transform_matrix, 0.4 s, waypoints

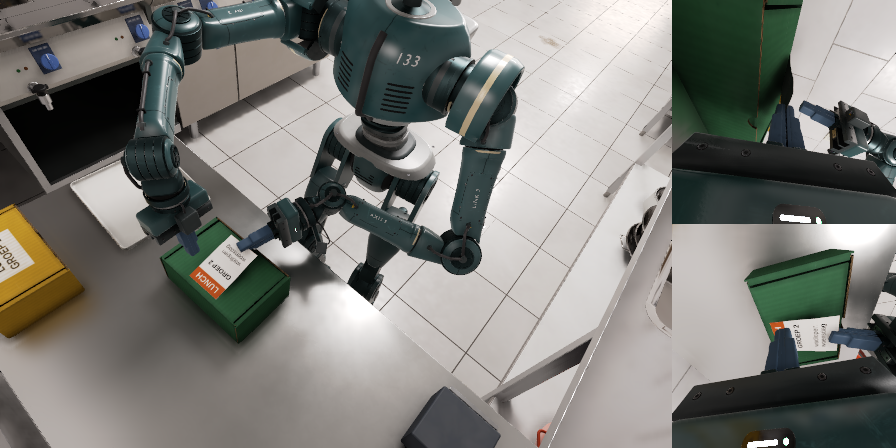R 575 -77 146, 0 18 -98, -100 6 1, 0. L 494 -24 109, 92 -35 -18, 18 -2 98, 0. Base. Camera 803 318 806, -55 -27 -79, -58 80 13
right matrix: -0.057 -0.998 0.002 0.575 -0.982 0.057 0.179 -0.077 -0.179 0.008 -0.984 0.146; gripper: 0.000
left matrix: 0.344 0.183 0.921 0.494 0.938 -0.024 -0.346 -0.024 -0.041 0.983 -0.180 0.109; gripper: 0.000
base: 0.000 0.000 0.000

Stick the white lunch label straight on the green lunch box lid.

right matrix: -0.062 -0.998 0.006 0.580 -0.986 0.062 0.152 -0.039 -0.152 0.004 -0.988 0.111
left matrix: 0.344 0.184 0.921 0.491 0.938 -0.024 -0.346 -0.023 -0.042 0.983 -0.181 0.100
